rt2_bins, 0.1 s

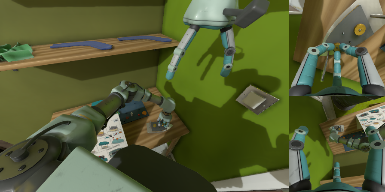R 383 24 619, 0 0 -100, 0 100 0, 142, tips 0 -82 147, 71 41 147, -71 41 147. L 523 63 50, 1 0 -100, -32 95 -1, 14, tips 0 16 147, 13 -8 147, -13 -6 147. Base. Camera 100 36 745, 65 30 -70, 42 -91 0

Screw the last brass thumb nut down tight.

0 128 128 128 128 128 128 0 128 128 128 128 128 128 128 128 128 128 128 130 128 128 118 227 128 128 128 128 128 128 128 127 128 128 128 128
